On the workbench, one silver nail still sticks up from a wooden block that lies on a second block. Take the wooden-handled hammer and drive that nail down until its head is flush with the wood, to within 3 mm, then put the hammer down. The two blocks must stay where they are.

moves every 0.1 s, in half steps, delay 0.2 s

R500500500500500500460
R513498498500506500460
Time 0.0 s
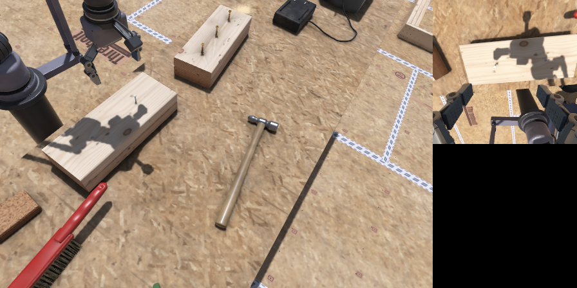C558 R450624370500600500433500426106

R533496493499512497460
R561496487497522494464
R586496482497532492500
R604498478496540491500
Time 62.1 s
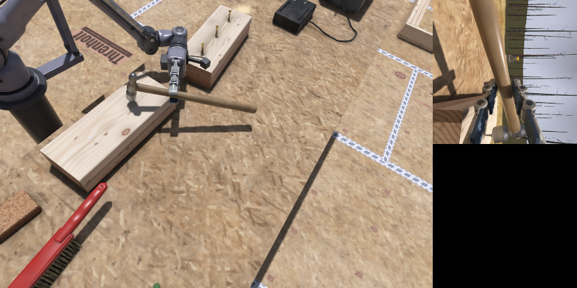C558 R484646374498505400498400495026

R494452508
R499488502
hold
hold
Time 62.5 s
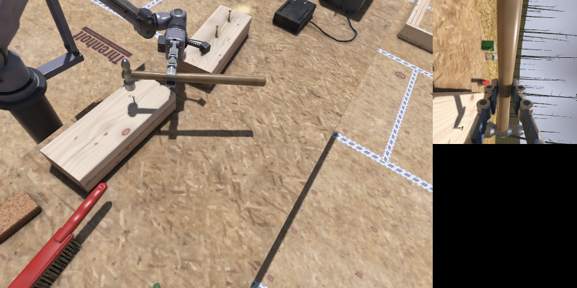C558 R482632376498502400503400498021

R498490504497500505500
R487456516483504523500
R482448522478506534500
R507574488506500492500
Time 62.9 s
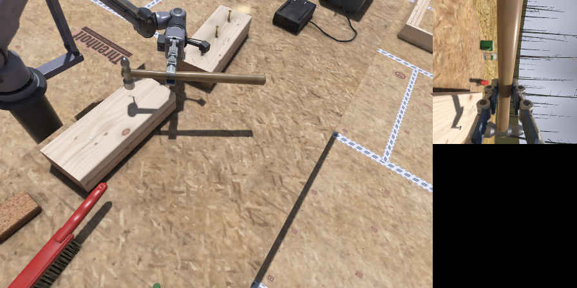C558 R481628377497496400510401504021

R533698450532494447500
R513570480510498481500
R473362538476506542500
R468330549471506546500
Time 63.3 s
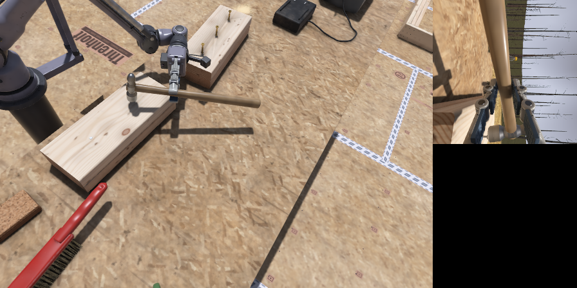C558 R483644373498502400501400498023

hold
R516590474517498473500
R538716441540492437500
R516592474516496474500
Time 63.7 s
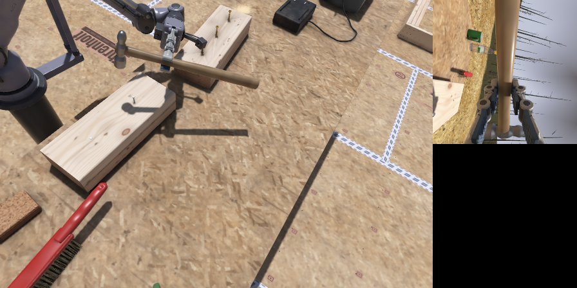C558 R480631377496495400513401505021

R474372536479506536500
R467324550470506548500
R483410525483504523500
R513574480511498479500
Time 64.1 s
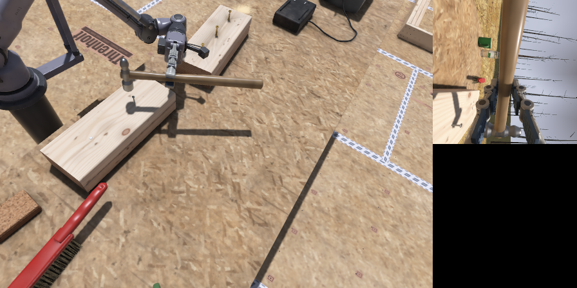C558 R479625379496491400518402508021

R539712444539492439500
R519610469519496469500
R478388529481504533500
R466320552470506549500
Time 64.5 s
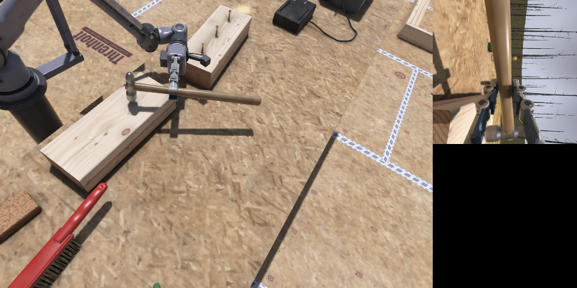C558 R483646373498503400498400497026

R480396530481504528500
R510554485508498484500
R539706444538494441500
R524630463524496463500
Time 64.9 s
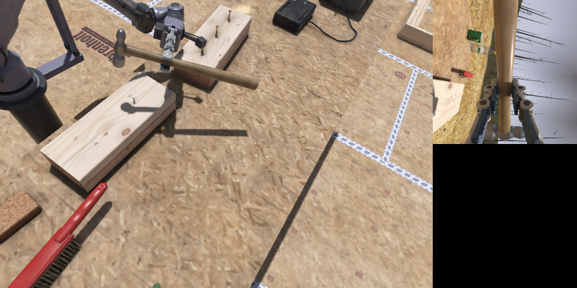C558 R480629378497494400514401506021

R482402526482504529500
R463318553467506550500
R476384533479506532500
R508538489506500489500
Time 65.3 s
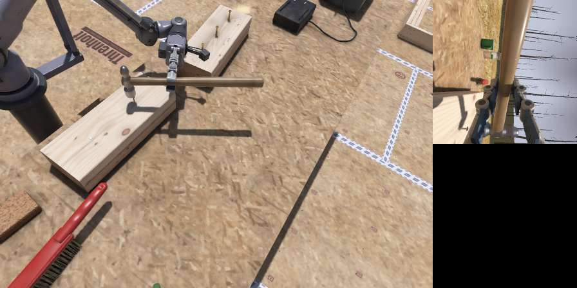C558 R480630378497494400513401506022

R537694447536492444500
R526646459527496458500
R485426519486504522500
R464320551471506546500
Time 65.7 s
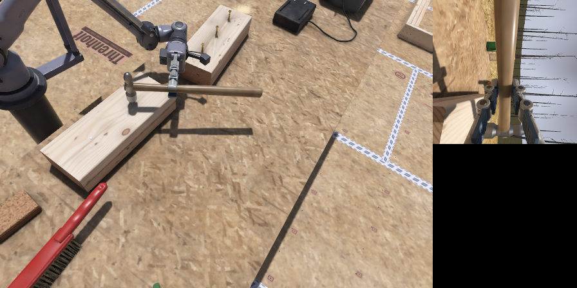C558 R484647373498503400499400497026

R474372536479504532500
R505520496504500493500
R534680452533494450500
R529662454529496454500
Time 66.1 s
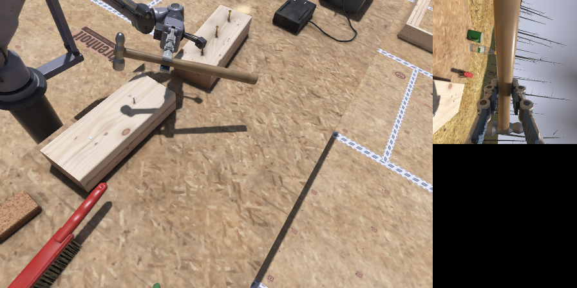C558 R480627379497492400516402507021

R489450512490502515500
R469324551470506548500
R474358541476504537500
R501500498501500498500
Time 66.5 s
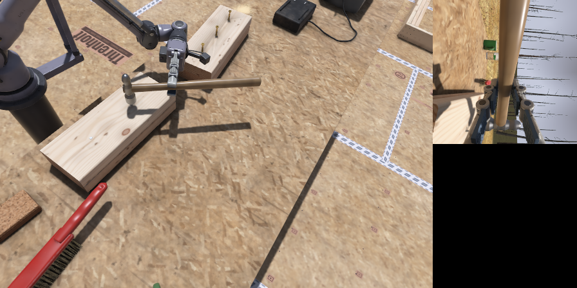C558 R480629378496492400516401507021

R530664455530494452500
R532678451531494449500
R495474506494502508500
R466328548473508551500
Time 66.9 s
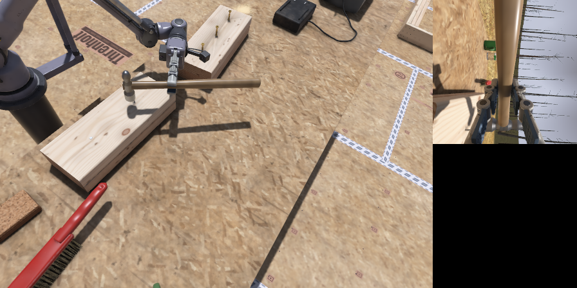C558 R484647373499503400496400497022

R471348543476506542500
R495482504498500504500
R528648460527494458500
R534688448533494445500
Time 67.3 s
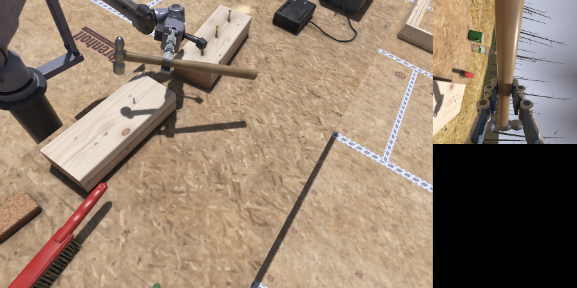C558 R479626379496491400517402508021

R500500500499502502500
R468332549473508551500
R470342545475506543500
R494468508495500509500
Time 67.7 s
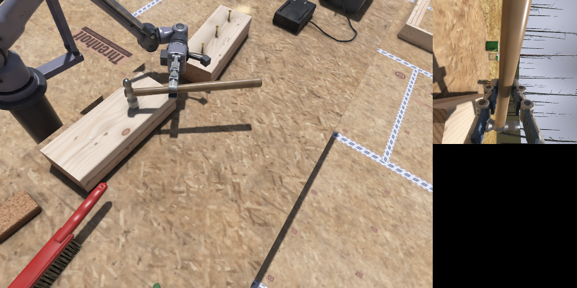C558 R482636376497497400508400503022

R524632463522494462500
R535696446534494443500
R504520493503500495500
R469336547474506550500
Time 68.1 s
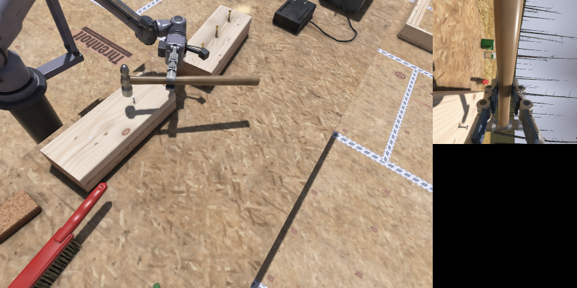C558 R484647373499503400495400497023

R469336547473506547500
R491448513492504516500
R521616468520496466500
R536706444536492440500
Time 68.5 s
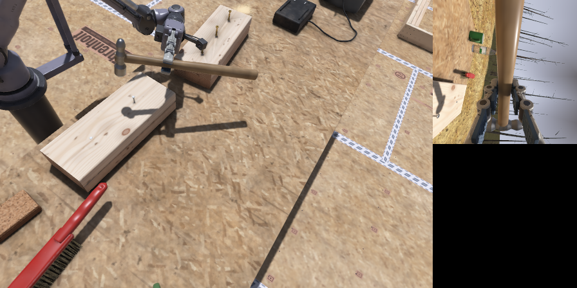C558 R479625379496490401519402509021

R507544488507498488500
R471344543475508548500
R470330549472506549500
R488436519490504519500
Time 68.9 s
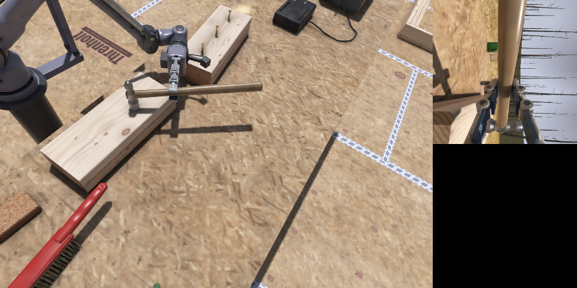C558 R481632377497494400511401505021

R519602472518496471500
R541714440540492437500
R523596465523496465500
R494406511495500513500
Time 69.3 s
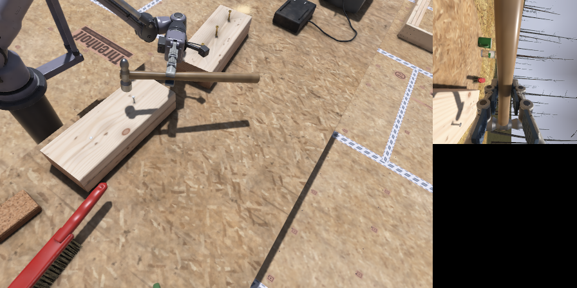C558 R484647373499504400495400496022

R488378523489500521500
R493442510
hold
hold
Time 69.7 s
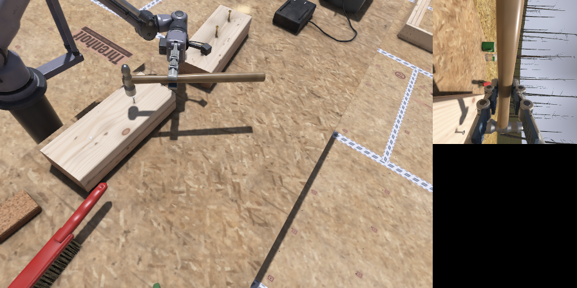C558 R483632375498501400502400499021

R484456526483504523500
R476444542476506537500
R504572505505500496500
R536698458533494450500
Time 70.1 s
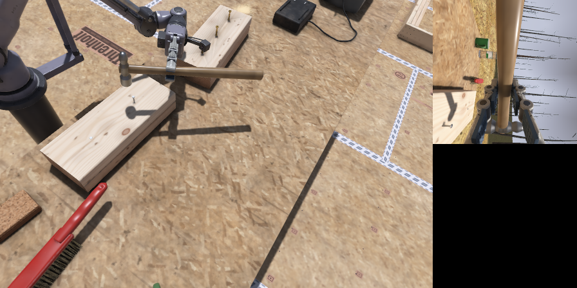C558 R480625380497492400516402507021

R513570480512500481500
R471362534477506540500
R464330547471506543500
hold
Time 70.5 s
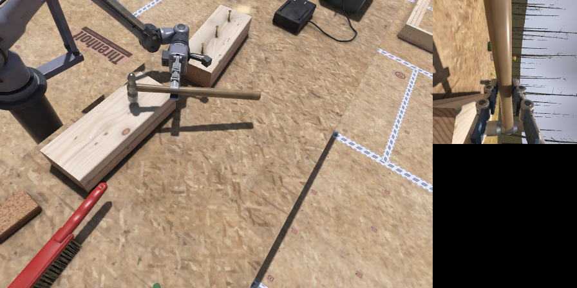C558 R481633379497494400512401505022

R517588475516496474500
R543716444541492440500
R517592475516498474500
R473372533478506538500
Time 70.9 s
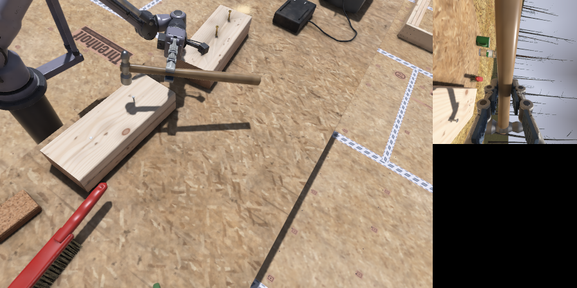C558 R484645375498502400498400498024

R464324547471506546500
R480410521485504524500
R515572481513498480500
R544714446541492440500
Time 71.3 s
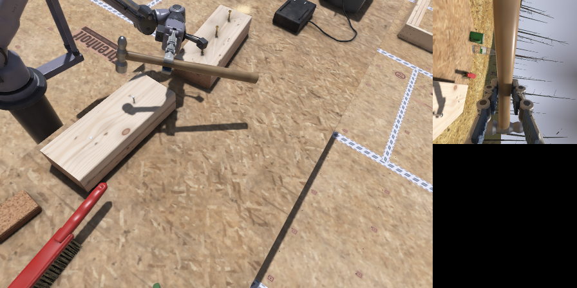C558 R479623381496489401520403510021

R522612471520496470500
R476386528479504532500
R463320548466506548500
R476394528481506528500
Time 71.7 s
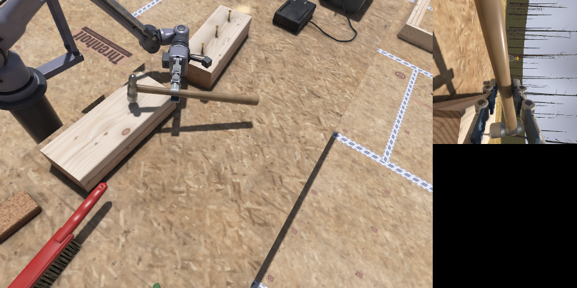C558 R482635378497497400509400503023

R510556485510498485500
R541706447537492443500
R525632466524496463500
R481404524483504527500
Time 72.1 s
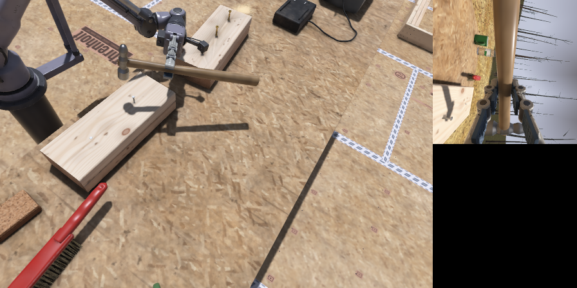C558 R483643376498502400500400498022

R462318550467506550500
R474384532479506532500
R508540489506500489500
R540696449536492444500
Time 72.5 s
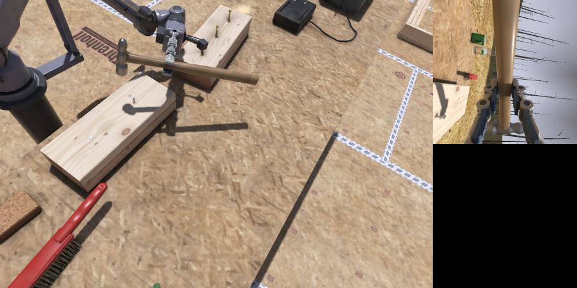C558 R479623381496489401521403510021

R528646460527496458500
R484426517484504521500
R461320548469506547500
R472372535479504532500
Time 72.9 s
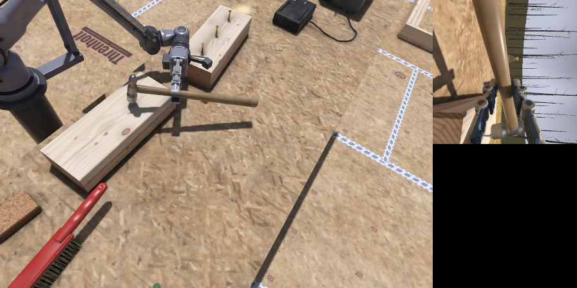C558 R483638377497497400507400503023

R505522494504500493500
R538682454534494448500
R532666456531494453500
R490452511491502513500
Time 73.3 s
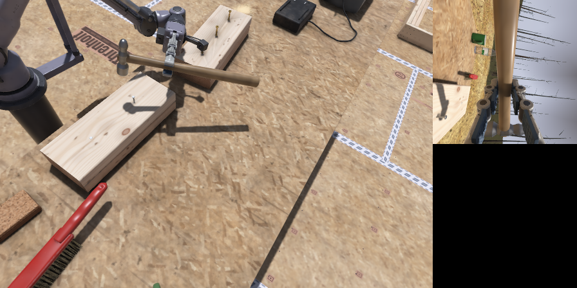C558 R483640376497500400503400499021

R461326548470506545500
R471362539475504534500
R501502498499500497500
R534664457531496453500
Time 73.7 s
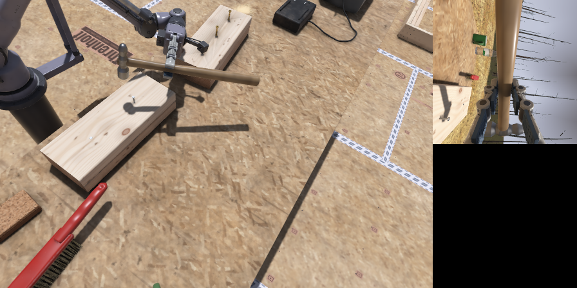C558 R479623381497489401521403510021

R533676454533496450500
R495472506494502508500
R462328546471506543500
R468354540474504536500
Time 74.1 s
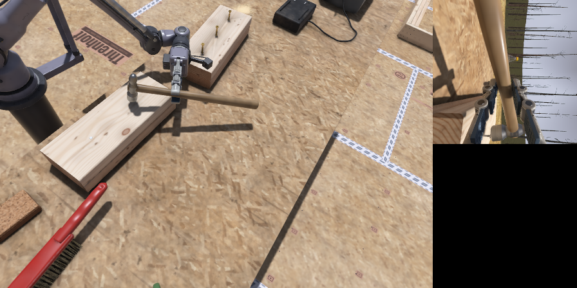C558 R483641376497499400506400501022

R496484503496500503500
R529646461527494458500
R537688452535494446500
R499496502499500502500
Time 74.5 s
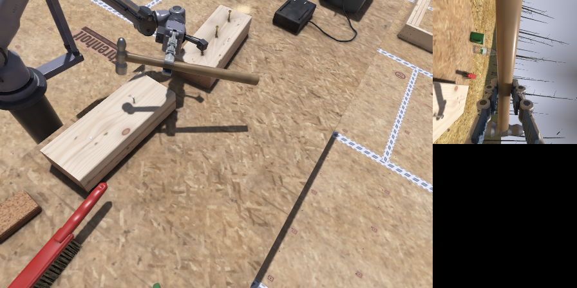C558 R481630379497493400513401506021

R463332544472506544500
R467346541475506539500
R494466508494502508500
R527630467522496462500
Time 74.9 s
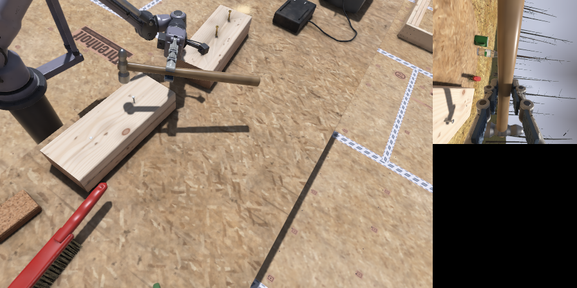C558 R480626380496490401518402509022

R538696450536494444500
R503520495505500496500
R466340543473506542500
R465336545472504540500
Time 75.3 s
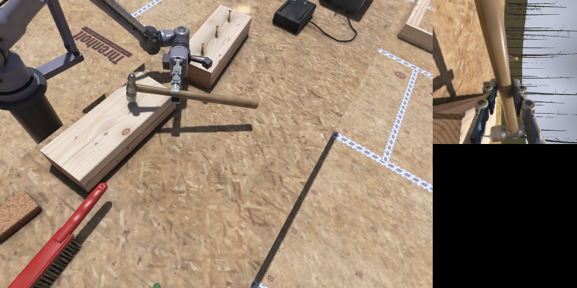C558 R485648374498504400499400496027

R489448512491502513500
R523616469520496466500
R541706447538492441500
R508542489508498489500
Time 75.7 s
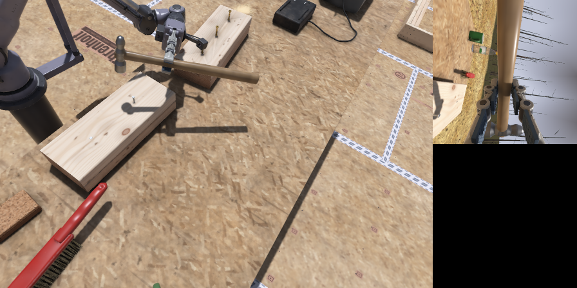C558 R482635377497497400508400503021

R467344541475506543500
R464330547471506543500
R484434517486504518500
R521602473518498471500
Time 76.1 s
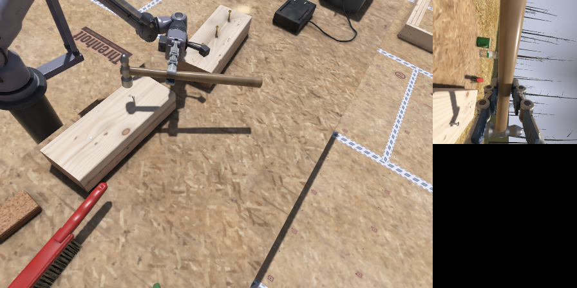C558 R480625380496490401519402509021

R543714444541492438500
R527596467524494463500
R495414509498498508500
R486378522490500515500
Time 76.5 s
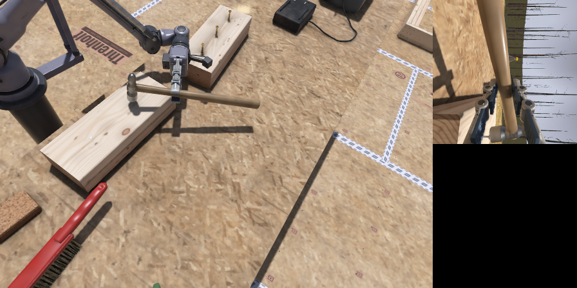C558 R485647373499505400496400495027

R491442509
R499486502
hold
hold
